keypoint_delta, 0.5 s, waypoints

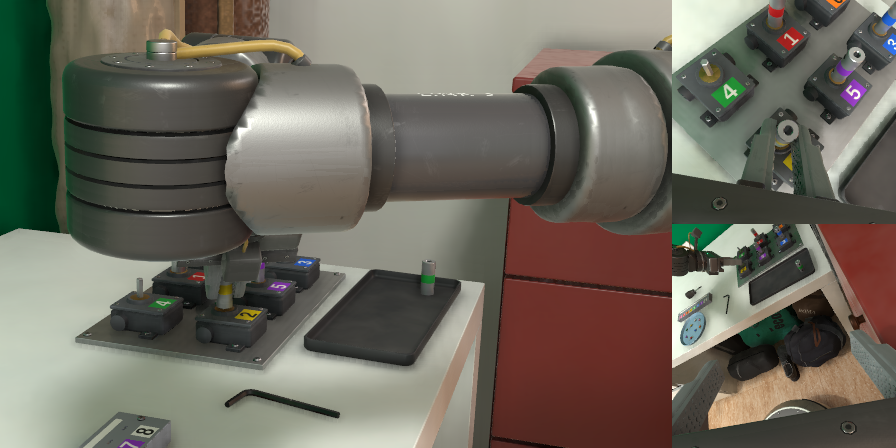R 514 78 964, -81 59 5, 31 34 89, 110. L -101 310 905, -17 76 62, 96 0 27, 15. Camera 1098, 1 26 97, 100 -3 0

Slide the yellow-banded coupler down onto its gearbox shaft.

R500500500 L500503499513500504488500497
